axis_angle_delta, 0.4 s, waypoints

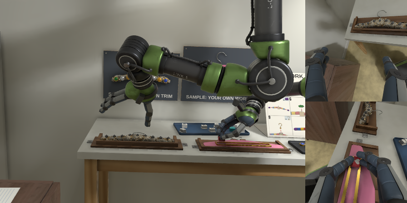R 350 -60 52, 41 65 -64, 89 -43 13, 8, tips 0 -13 145, 12 9 145, -12 15 147. L 415 339 169, 65 -2 -76, -45 -82 -36, 126, tips 0 75 145, 12 -74 147, -12 -74 147. Base. Camera -402 922 422, 75 -63 -20, -64 -77 4

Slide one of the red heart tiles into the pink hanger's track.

right position: 0.0 -0.1 -0.8; rotation: 0.60 -0.52 -0.61 2.9; gripper: 0.0; thumb: 0.0 0.4 -0.1; index: 0.0 0.1 0.0; middle: 0.0 -0.6 -0.2
left position: 0.0 0.0 0.0
base: 0.0 0.0 0.0
